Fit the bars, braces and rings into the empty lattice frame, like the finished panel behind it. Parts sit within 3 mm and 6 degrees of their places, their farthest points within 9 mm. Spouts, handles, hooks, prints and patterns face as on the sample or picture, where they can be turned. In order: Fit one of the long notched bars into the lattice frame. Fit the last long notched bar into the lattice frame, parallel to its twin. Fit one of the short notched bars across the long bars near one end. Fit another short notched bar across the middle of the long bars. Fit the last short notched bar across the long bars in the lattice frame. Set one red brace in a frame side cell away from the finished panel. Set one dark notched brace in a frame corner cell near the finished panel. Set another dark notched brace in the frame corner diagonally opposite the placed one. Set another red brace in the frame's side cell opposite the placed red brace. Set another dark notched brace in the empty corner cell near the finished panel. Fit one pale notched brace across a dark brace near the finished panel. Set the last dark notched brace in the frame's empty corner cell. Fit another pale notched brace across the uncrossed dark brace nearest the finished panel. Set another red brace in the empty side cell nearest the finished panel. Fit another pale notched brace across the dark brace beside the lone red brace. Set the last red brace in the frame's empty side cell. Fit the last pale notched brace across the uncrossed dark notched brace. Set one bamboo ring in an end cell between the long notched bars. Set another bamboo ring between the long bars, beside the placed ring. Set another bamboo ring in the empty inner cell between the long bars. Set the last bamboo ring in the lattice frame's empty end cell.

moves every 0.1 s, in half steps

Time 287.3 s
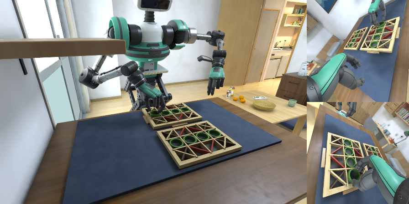C523 R500578411501600499596498474031t515524624i524570625m506569625r490540566l479539559e409553460 L579567448498600492536509593037t515479624i524427626m506427625r490460566l479461560e614502552

R501512502t500504500m500498500r499500500
R498512501t500499500m500501500r500500501l500500501
R498514501
R500514500
R500512500t500498500i500501500
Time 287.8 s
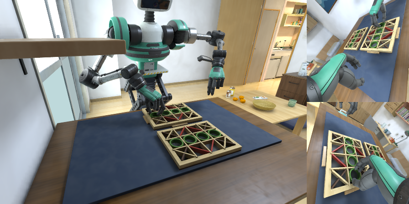C523 R500581411501600499596498474027t515526624i524568625m506568625r490540566l478539560e409553461 L579567448498600492536509593037t515479624i524427626m506427625r490460566l479461560e614502552

R498510501t500498501
hold
Ri500502501m500501501
hold
hold
R497498500t500494500i500506501m500505501
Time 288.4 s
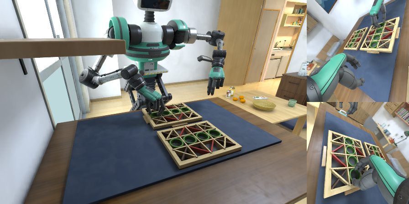C523 R500582411502600498596498474028t515526625i524568625m506568625r490540566l478539560e408553462 L579567448498600492536509593037t515479624i524427626m506427625r490460566l479461560e614502552

R499484498501502502500t500495500m500504501
R503472492500508500500t500491500i500511501m500510501
R508464482499514498500t500491500i500510500m500510500
R513468472497524497500i500507499m500508499
R518470463498532494500
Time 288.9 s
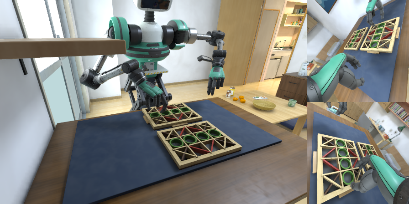C523 R502574407503600497592496461053t515513625i524581626m506581625r490540566l478539560e411553459 L579567448498600492536509593037t515479624i524427626m506427625r490460566l479461560e614502552

R521468460498534494500
R520464459496534495500
R516470467497528497500
R513478478497520497500
R506488489
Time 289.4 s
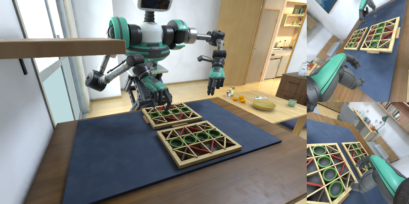C523 R507567398505600495580492440054t515513625i524581625m506581625r490540566l478539560e419555456 L579567448498600492536509593037t515479624i524427626m506427625r490460566l479461560e614502552

hold
R498498501500500500500
R498500501
hold
hold
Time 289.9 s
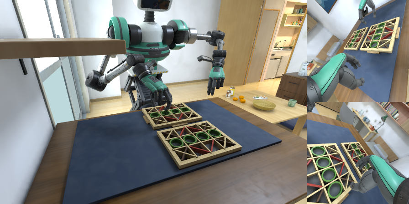C523 R507567398506600494579492439054t515513625i524581625m506581625r490540566l478539560e419555455 L579567448498600492536509593037t515479624i524427626m506427625r490460566l479461560e614502552

hold
hold
hold
hold
hold
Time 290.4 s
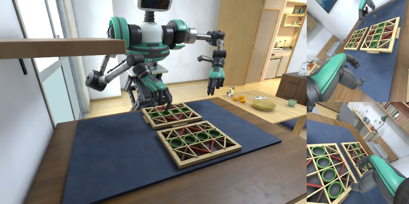C523 R507567398506600494579492439054t515513625i524581625m506581625r490540566l478539560e419555456 L579567448498600492536509593037t515479624i524427626m506427625r490460566l479461560e614502552

done
